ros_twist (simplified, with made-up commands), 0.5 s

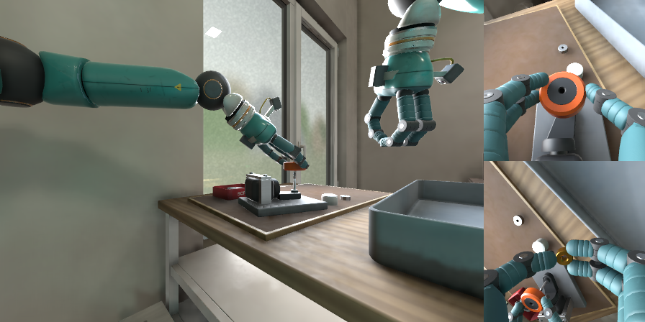R 543 -202 142, 30 1 -95, -95 -8 -30, 9, tips 0 -16 129, 12 10 131, -12 10 130. L 614 -48 113, 41 -71 -57, -90 -41 -13, 43, tips 0 31 146, 12 -25 146, -12 -33 147. Base. Head 8 0. Camera 173 13 114, 99 14 0, 14 -99 0

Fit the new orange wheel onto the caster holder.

right_twist: {linear: {x: 0.000, y: 0.000, z: 0.000}, angular: {x: 0.00, y: 0.00, z: 0.00}}
right_gripper: {position: 0.006}
right_thumb: {thumb_x: 0.000, thumb_y: 0.000, thumb_z: 0.000}
right_index: {index_x: 0.000, index_y: 0.000, index_z: 0.000}
right_middle: {middle_x: 0.000, middle_y: 0.000, middle_z: 0.000}
left_twist: {linear: {x: -0.002, y: 0.001, z: -0.010}, angular: {x: 0.00, y: 0.00, z: 0.00}}
left_gripper: {position: 0.029}
left_thumb: {thumb_x: 0.000, thumb_y: 0.003, thumb_z: 0.001}
left_index: {index_x: 0.000, index_y: -0.003, index_z: 0.000}
left_middle: {middle_x: 0.000, middle_y: -0.004, middle_z: 0.002}
cmd_vel: {linear: {x: 0.000, y: 0.000}, angular: {z: 0.000}}
head: {pan: 0.00, tilt: 0.00}
